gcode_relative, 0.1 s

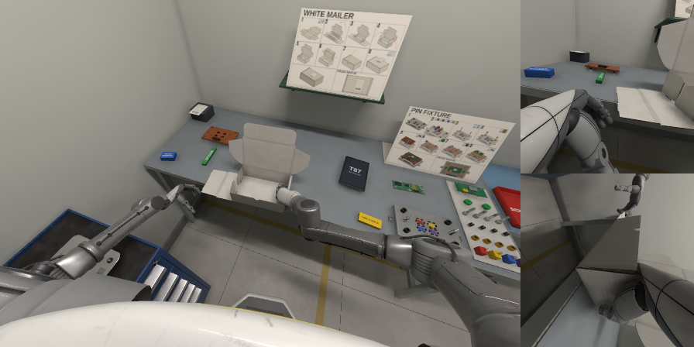R 620 -38 830, 75 -22 -63, 25 97 -4, 6, tips 18 46 134, 24 67 134, 6 68 134, -11 68 131. L 553 404 778, 23 -64 -73, -97 -25 -8, 84, tips 7 23 128, 25 -77 135, 6 -77 135, -12 -78 132. Base. Head 10 50. Camera 129 15 1550, 63 11 -77, 17 -99 0

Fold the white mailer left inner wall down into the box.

T1 G91 G1 X0.0 Y0.0 Z0.0 A0.0 B0.0 C0.0 S0.0
T2 G91 G1 X1.3 Y-11.1 Z3.6 A-0.5 B-0.3 C0.2 S82.8
T2 M100 (thumb) 0.0 0.0 -0.9
